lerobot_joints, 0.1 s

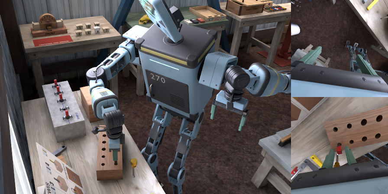R joints 97 3 -87 64 -100 88 -69, 538 15 131, -1 0 -100, -76 -64 1, 34. L joints 33 101 10 128 -65 103 -139, 290 405 361, 0 0 -100, 0 -100 0, 110. Torso joints 474. Base. Camera 1240 649 1095, -68 -47 -56, -58 81 3
{"right_j1.pos": 97.2, "right_j2.pos": 3.2, "right_j3.pos": -87.0, "right_j4.pos": 64.5, "right_j5.pos": -99.8, "right_j6.pos": 87.9, "right_j7.pos": -68.9, "right_grip.pos": 31, "left_j1.pos": 32.8, "left_j2.pos": 101.0, "left_j3.pos": 10.4, "left_j4.pos": 128.3, "left_j5.pos": -65.0, "left_j6.pos": 103.0, "left_j7.pos": -139.3, "left_grip.pos": 100, "t1.pos": 473.6, "forward.pos": 0.0, "left.pos": 0.0, "turn_left.pos": 0.0}

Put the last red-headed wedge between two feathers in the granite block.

{"right_j1.pos": 96.1, "right_j2.pos": 2.9, "right_j3.pos": -87.7, "right_j4.pos": 63.8, "right_j5.pos": -100.5, "right_j6.pos": 86.6, "right_j7.pos": -69.2, "right_grip.pos": 31, "left_j1.pos": 32.9, "left_j2.pos": 101.0, "left_j3.pos": 10.4, "left_j4.pos": 128.3, "left_j5.pos": -65.0, "left_j6.pos": 103.1, "left_j7.pos": -139.3, "left_grip.pos": 100, "t1.pos": 473.7, "forward.pos": 0.0, "left.pos": 0.1, "turn_left.pos": 0.0}
